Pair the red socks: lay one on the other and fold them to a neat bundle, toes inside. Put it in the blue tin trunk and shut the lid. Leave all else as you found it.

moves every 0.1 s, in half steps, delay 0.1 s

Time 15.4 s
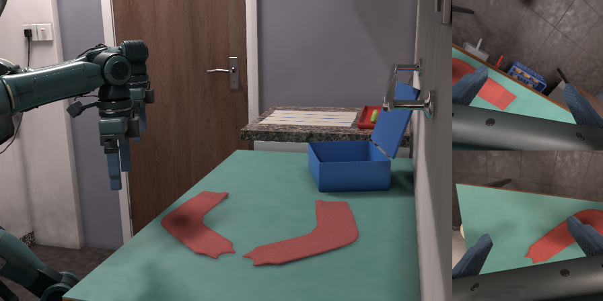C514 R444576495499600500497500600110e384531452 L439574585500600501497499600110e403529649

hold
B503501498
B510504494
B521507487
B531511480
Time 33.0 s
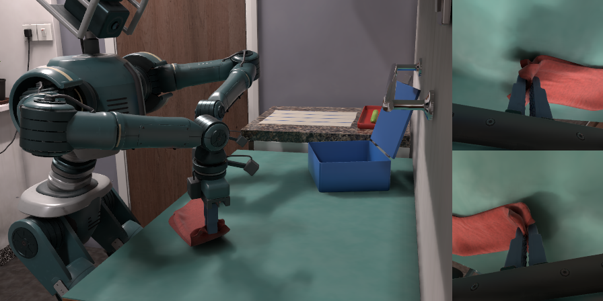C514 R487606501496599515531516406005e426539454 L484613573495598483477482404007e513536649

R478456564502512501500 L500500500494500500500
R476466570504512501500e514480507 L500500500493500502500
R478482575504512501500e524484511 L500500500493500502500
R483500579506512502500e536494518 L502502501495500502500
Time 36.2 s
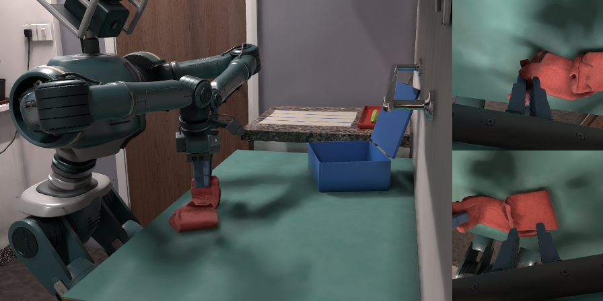C514 R481589523498598522510522403026e433531458 L483603566496599483480483403007e513531644

R513478381498502499500 L486460439523494496500
R512484383 L485468437523494496500
R511490380 L487482431525492496500
R511492380498500499500 L488494429525492496500
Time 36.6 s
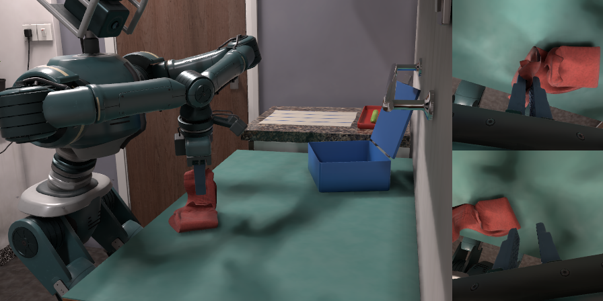C514 R483585502499598522509522403026e419533452 L481596555499600497483497401007e511524623

R510494382 L490510430522494498500
R512496383 L493522433522494498500
R511496391 L496532441520494497500
R512496400e500498500 L496536447516494497500
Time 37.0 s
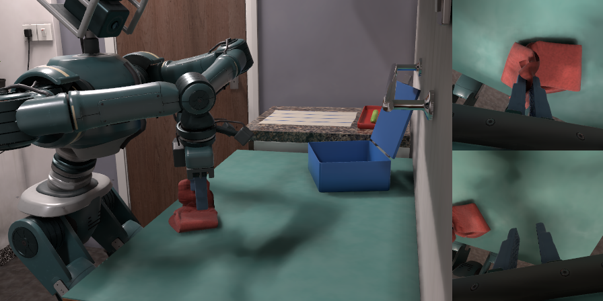C514 R485583477499598521509521403026e412535451 L479597541501599515489515402007e504525601

R508498428e504494501 L496536458511494498500
R504498455 L497532467511496500500
R502498477 L499526474509498499500
L499518480504498500525
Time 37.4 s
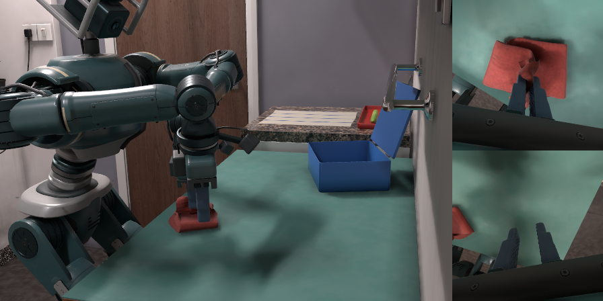C514 R486583461499598521509521403026e412535451 L478605531501596526493526404007e497531587

L499510487
L500504489501500498500
L500500487
L499498485500500500500
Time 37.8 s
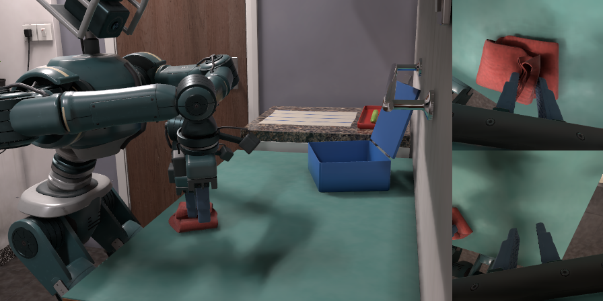C514 R487583460499598521509521403026e412535451 L478607528502596528493528404026e494534583

L498494482
L498488478499500502540
L499480474496506500540
L499472474489512502540
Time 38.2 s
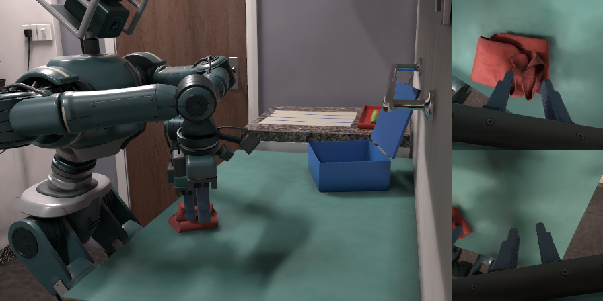C514 R487583460499598521509521403026e412535451 L477606524501596528493528404041e492534580

L500460483477524504540
L500452494467534507540
L502452507467546507540
L500460517474556507533
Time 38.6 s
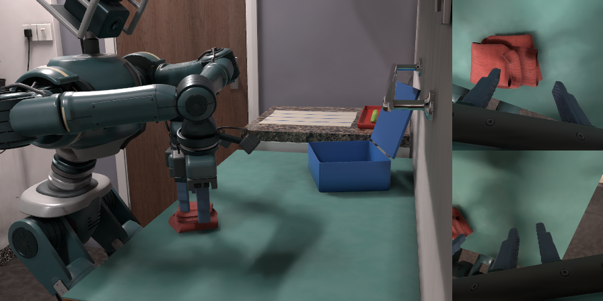C514 R487583460499598521509521403026e412535451 L477598521502599514477514404077e495530585

L499476525485562505500
L500488534492566504500
L500494539497568501500
L500496539500570500500
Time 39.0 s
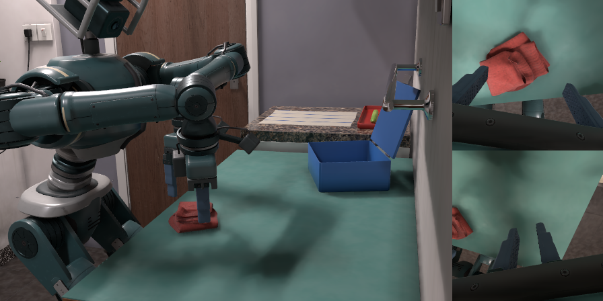C514 R487583460499598521509521403026e412535451 L477592527500600499433499425110e502527596

L499500532500570500500
L501504526500570500500
L502508518501564498500
L501510509501556498500
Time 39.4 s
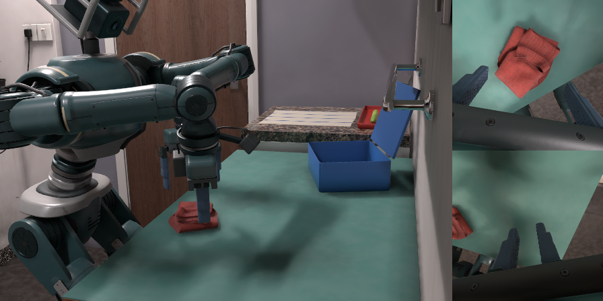C514 R487583460499598521509521403026e412535451 L477592533500600499406500466110e506528602

L499510504500544500500
L500506500500528500500
L500502500500514500500
hold
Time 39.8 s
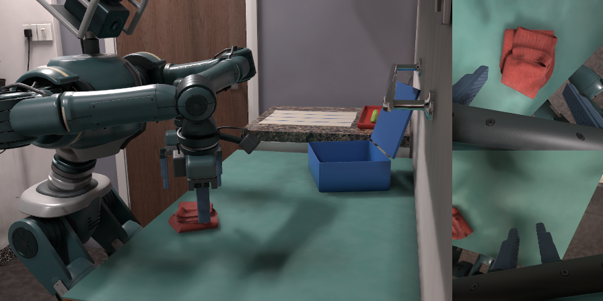C514 R487583460499598521509521403026e412535451 L477594534500600499400500493110e507530603

hold
L500506500500498500460
L499510502500498500460
L498518506500500500460
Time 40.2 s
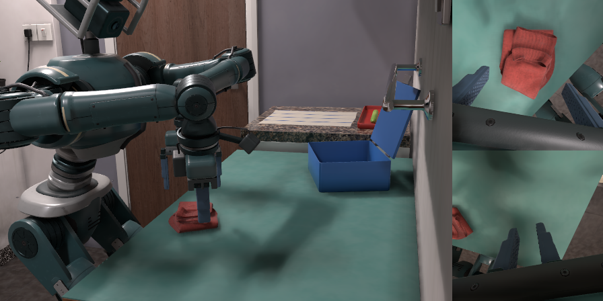C514 R487583460499598521509521403026e412535451 L477595534500600499400500494103e507531602

L497524507500500500460
L497528507500500500460
L497528507500500500460
L497528507
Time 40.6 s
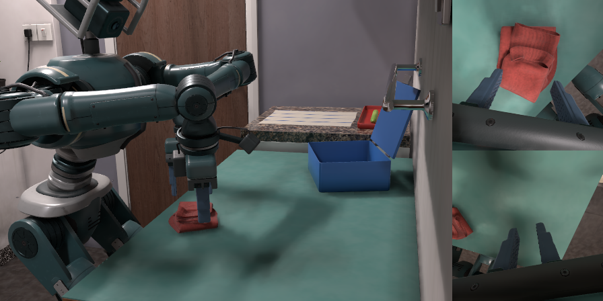C514 R487583460499598521509521403026e412535451 L477599535500600500400500494067e507533603

L497528507
L499528504
L499530502
L500530496
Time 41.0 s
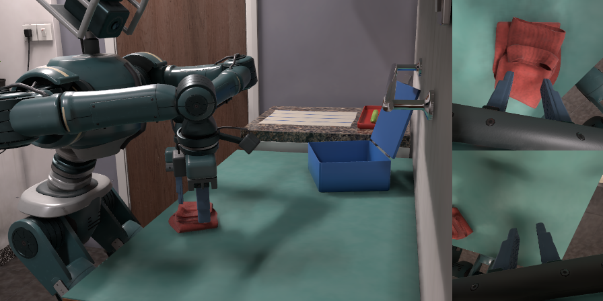C514 R487583460499598521509521403026e412535451 L476605536500600500400500494040e508536603

L499526487
L500518477
L501510468
L501504462
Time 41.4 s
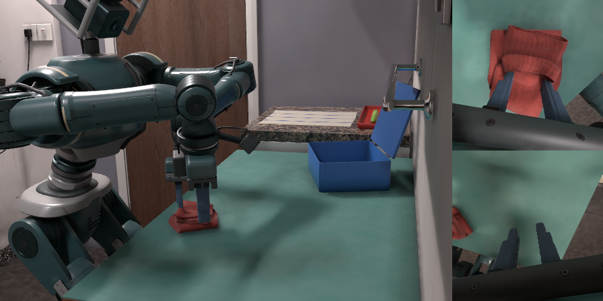C514 R487583460499598521509521403026e412535451 L476610533500600500400500494040e507539601

L502502460
L501498462
L501494464500500500540
L501482468500500500540
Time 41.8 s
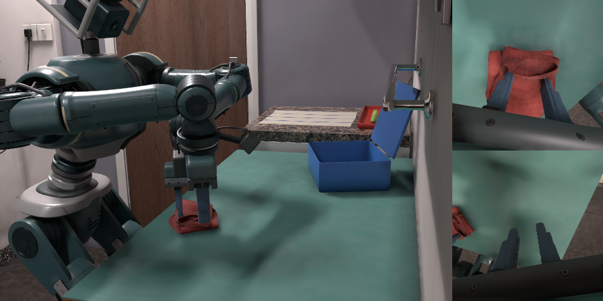C514 R487583460499598521509521403026e412535451 L476610525500600500400500494040e504540594

L502468477500500500540
L504454495498500499540
L501450513500500500540
L501454530500500500540
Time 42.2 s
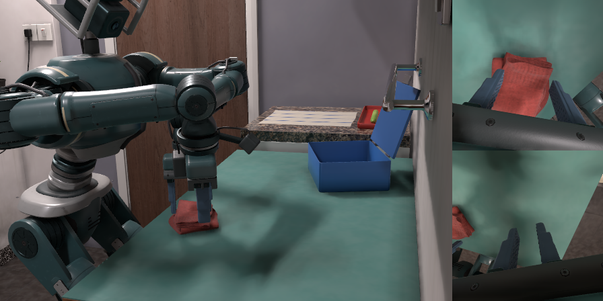C514 R487583460499598521509521403026e412535451 L477603522500600500400500494072e502538592

L500464539500500500534
L502476541
L500488539
L501494532
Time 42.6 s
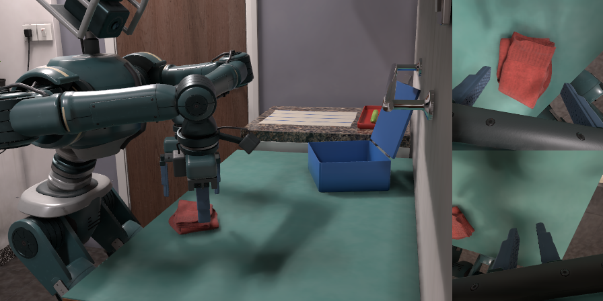C514 R487583460499598521509521403026e412535451 L477597529500600499400500494103e505533598

L500496522
L500498511
hold
hold
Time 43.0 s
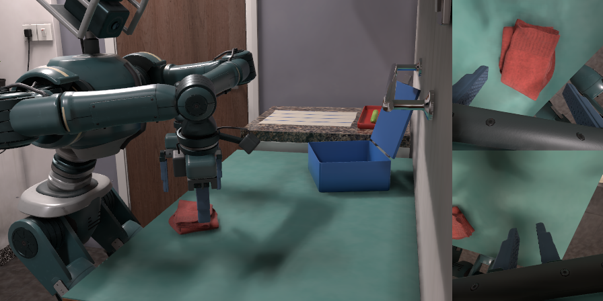C514 R487583460499598521509521403026e412535451 L477596534500600500400500494110e507532602

L502510501500498500500
L501524503500496500500
L500542504500494500500
L500552504500494500500
L500556504500494500500
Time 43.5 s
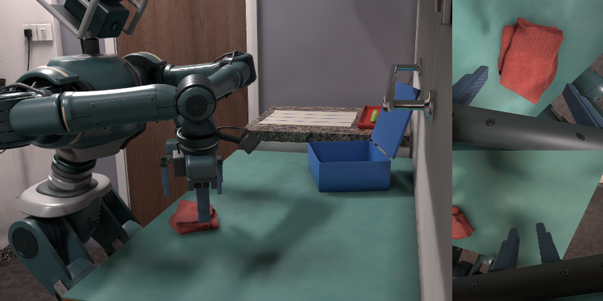C514 R487583460499598521509521403026e412535451 L477600534500600500400500491110e507534602

L499554502e500518496
L500548500e500520496
L501538498e500520496
L500526500e499512497
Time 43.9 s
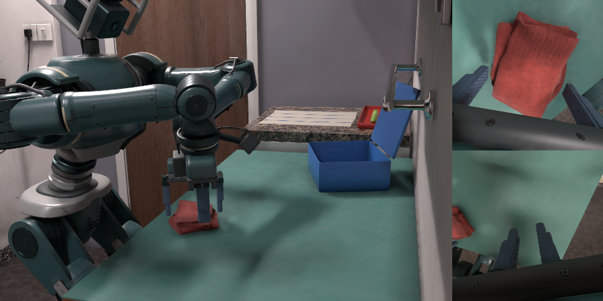C514 R487583460499598521509521403026e412535451 L477611535500600500401500489110e507539601

L500516500e499506497
hold
hold
hold
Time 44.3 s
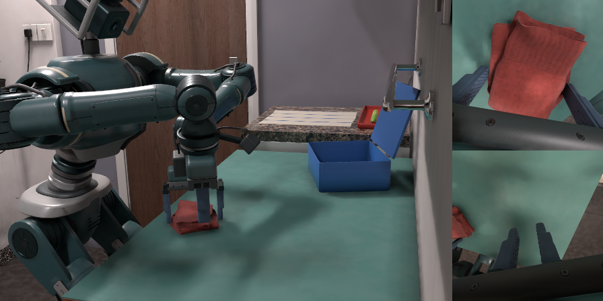C514 R487583460499598521509521403026e412535451 L477615535500600500401500489110e507541601

hold
L500500500
L500502500
L500504500
L500504500
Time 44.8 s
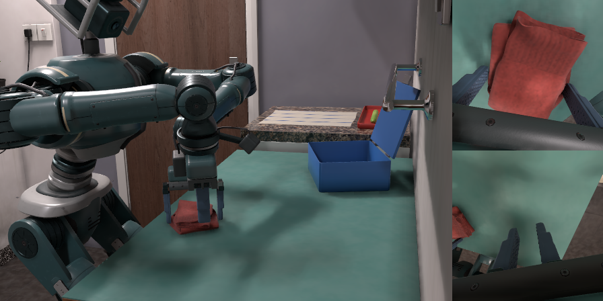C514 R487583460499598521509521403026e412535451 L477615535500600500401500489110e507541601

L500506500
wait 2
L500504500501500498490
L501504498501500498490
L503504497501500498490
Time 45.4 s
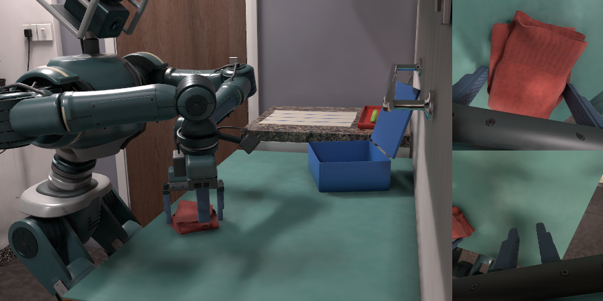C514 R487583460499598521509521403026e412535451 L477615535499600500401499489110e507541601

L503504497501500498490
L503504497501498498490
L503504499501498498490
L503504497499500497490
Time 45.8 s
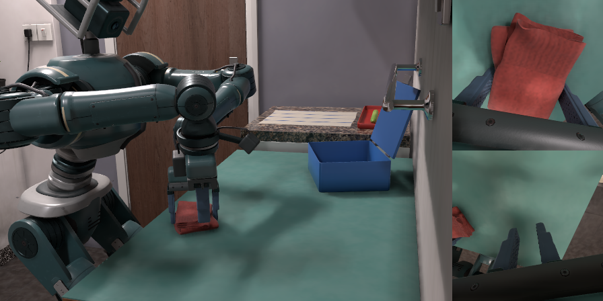C514 R487583460499598521509521403026e412535451 L477615534499600500401499489088e507542600

L503504497499500497490
L503504497501500498490
L503504497501500498490
L503504497501500498490
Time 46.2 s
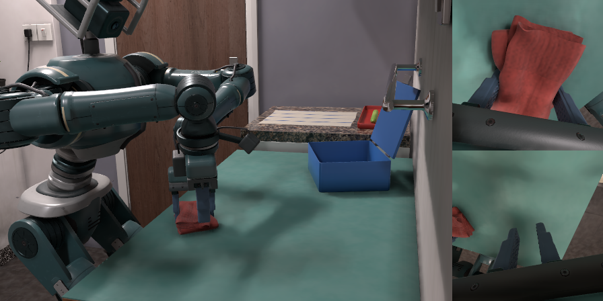C514 R487583460499598521509521403026e412535451 L477615533499600500401499489069e507542600

L503504499501500498490
L503506499501498498490
L503506497501498498490
L503506497501500498490
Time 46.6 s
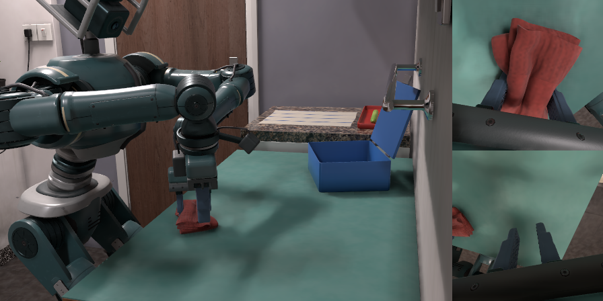C514 R487583460499598521509521403026e412535451 L477615533499600500401499489049e506542600

L503506497500500500490
L503506499498500499490
L503506499499500497490
L504506501501500498490
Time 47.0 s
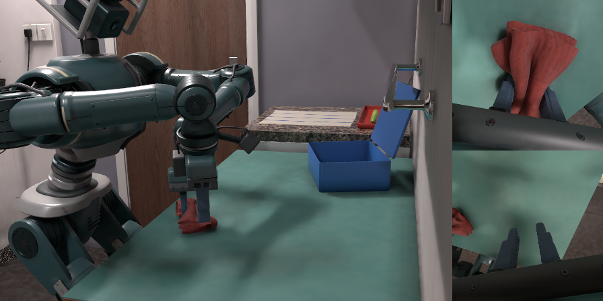C514 R486583460499598521509521403026e412535451 L477615532499600500401499489031e506542599

L504506501501498498490
L504506501501498498490
L502506501501500498490
L502506501500500500491
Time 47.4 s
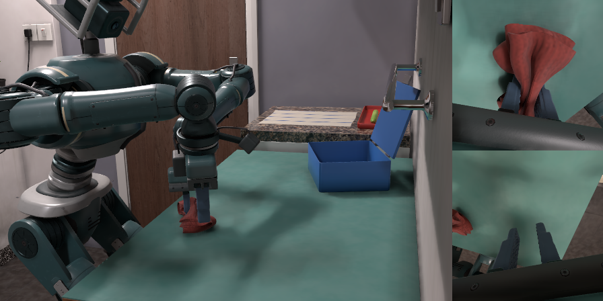C514 R487583460499598521509521403026e412535451 L477615532500600499401499489018e506542599

L502502501500500500492
L504494501500500500492
L503482503501500498492
L504466506
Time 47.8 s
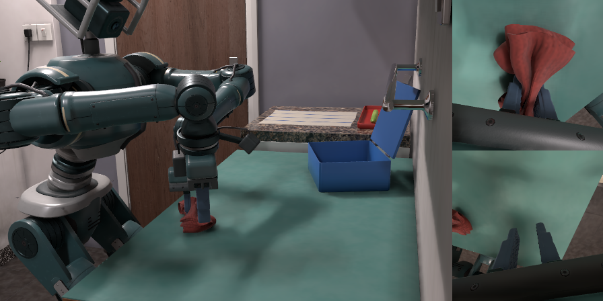C514 R487583460499598521509521403026e412535451 L478615532499600500401499489016e506542600

L512452509
L524438515502500501500
L537430527
L552426537500502500500
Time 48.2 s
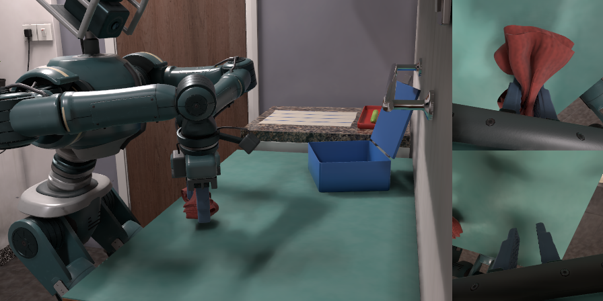C514 R487583460499598521509521403026e412535451 L480606534500600500401500489016e508536603

L565426544
L573428551500502500500
L576434554503502499500
L583448559503504499500
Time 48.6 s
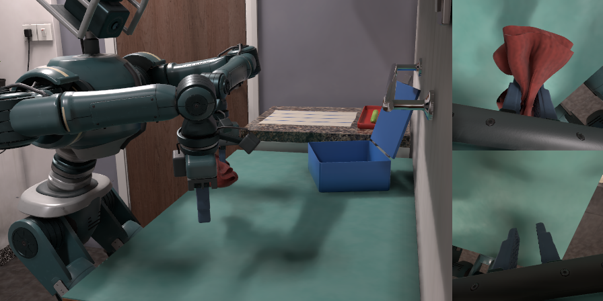C514 R487583460499598521509521403026e412535451 L493590543500600500400500490016e511529616

L592462562500504500500
L601480568500504500500
L604488571
L604494571501504498500
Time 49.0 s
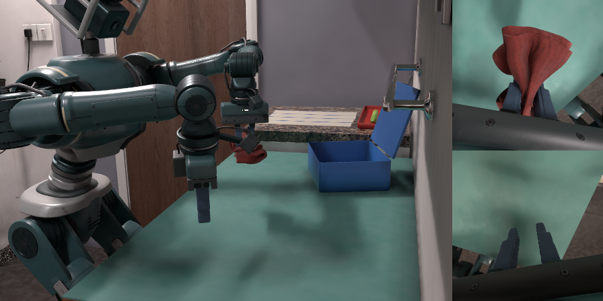C514 R487583460499598521509521403026e412535451 L511582556500600500400500493016e513527631

L606496572501504498500e498500557
L606498572500504500500
L606496572500504500500
L607496574501504498500
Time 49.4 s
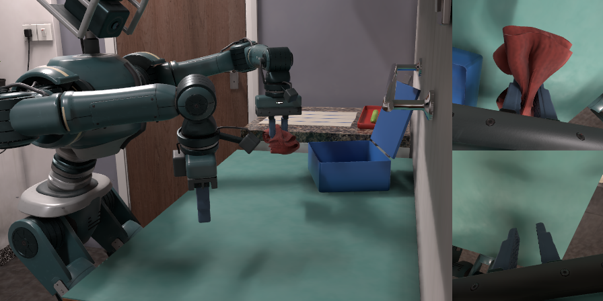C514 R487583460499598521509521403026e412535451 L533581571500600500400500495016e513528643

L603496573501504498500
L604496571501506498500
L602500570
L595508565501504498500
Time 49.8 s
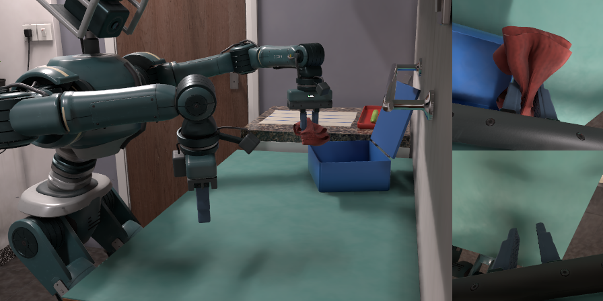C514 R487583460499598521509521403026e412535451 L555580586500600500400500498016e513530647

L586518560501504498500
L577532552
L566546542
L550558532
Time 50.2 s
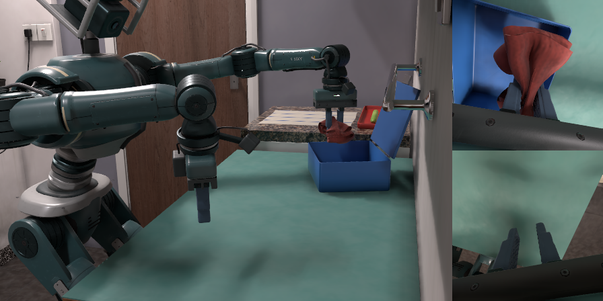C514 R487583460499598521509521403026e412535451 L571582598500600500400500500016e514533644

L538566523499502497500
L526574516
L516574508499502497500
L507572505
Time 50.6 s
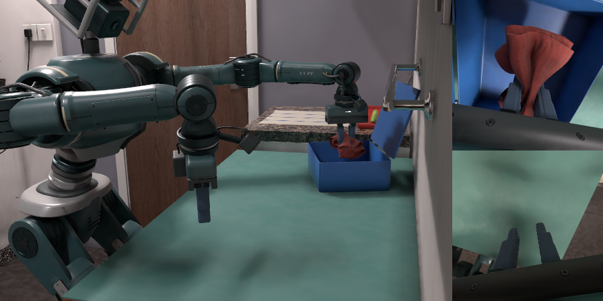C514 R487583460499598521509521403026e412535451 L582597604501600500400501501016e515540639

L504564501500500496500
L504550501
L502536501
L500524500501502498500
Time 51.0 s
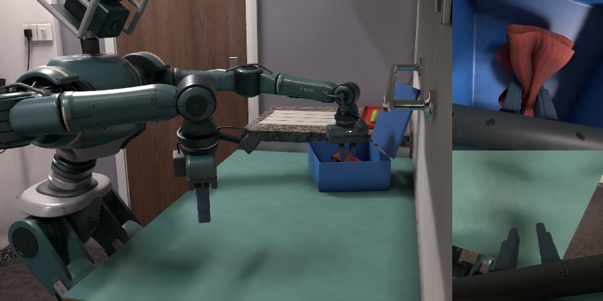C514 R487583460499598521509521403026e412535451 L583610605503600500400503501016e515547639

L500514500
hold
L500500500498500499500
L500500500
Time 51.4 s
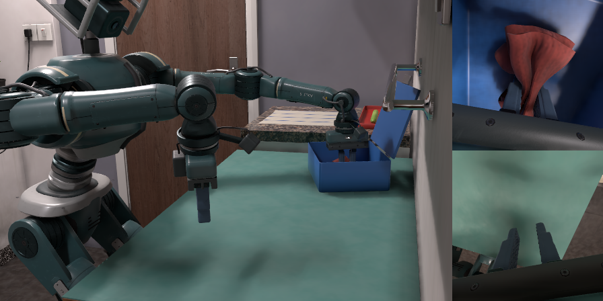C514 R487583460499598521509521403026e412535451 L583613605503600500400503501016e515548639

hold
hold
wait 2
L500498500500500500540
L500496500500500500540
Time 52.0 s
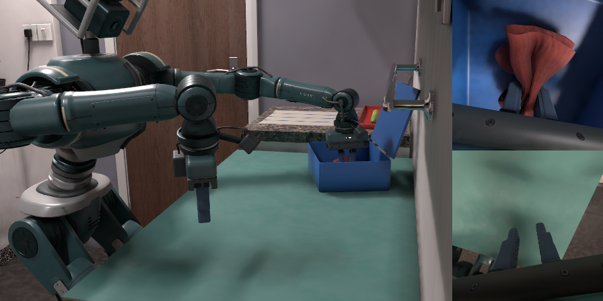C514 R487583460499598521509521403026e412535451 L583613605504600499400504501016e515548640

L500492500500502500540
L500490500500502500540
L500486500501500498539
L500480500501500498500
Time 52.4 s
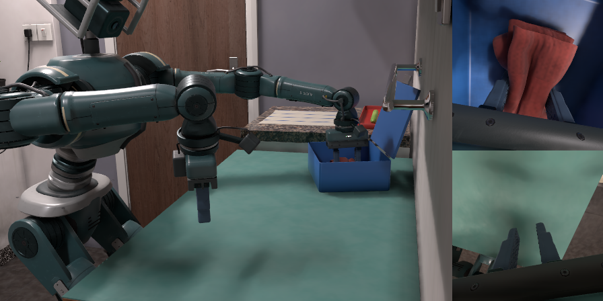C514 R487583460499598521509521403026e412535451 L583612605504600499400504502050e515548640

L500464500501504496500
L500446500501506492500
L500428500502512488500
L502416501504518482500
